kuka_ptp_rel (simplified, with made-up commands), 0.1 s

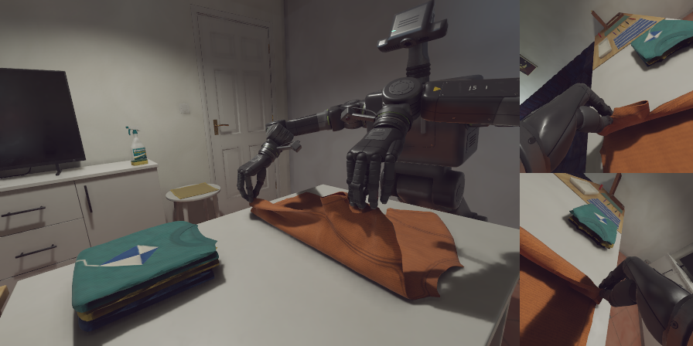R joints 83 57 -80 114 -142 65 -115, 574 -236 59, 18 0 -98, 98 0 18, 0, tips 14 40 125, 21 51 126, 4 50 125, -12 47 122, -28 49 109. L joints 98 37 -83 114 43 -89 83, 562 115 138, 19 0 -98, -97 -13 -19, 0, tips 14 -41 125, 22 -50 126, 6 -51 126, -12 -47 122, -28 -49 109. Torso joints 178. Base. Camera 941 346 293, -56 -80 -22, -81 58 -7

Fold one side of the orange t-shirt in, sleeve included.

R: PTP_REL {A1 -0.34, A2 0.28, A3 -0.04, A4 0.98, A5 -0.98, A6 0.33, A7 0.84}
L: PTP_REL {A1 -0.61, A2 0.90, A3 0.12, A4 2.44, A5 -0.67, A6 -0.53, A7 1.21}
